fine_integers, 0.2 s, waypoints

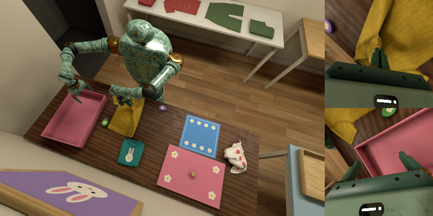R 483 -329 190, 3 19 -98, 98 -18 0, 110. L 387 -30 55, -1 42 -91, 35 -85 -40, 3. Base. Camera 811 345 1124, -42 -10 -90, -32 95 5
48255,-32872,18963,-23035,-19276,-2264,10950,38653,-3012,5535,-26638,-4872,-995,320,0,0,0

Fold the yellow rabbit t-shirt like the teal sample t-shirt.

48460,-33612,19104,-23056,-19279,-2255,10951,38661,-3967,4740,-26007,-4950,-1202,6,1,-11,-2
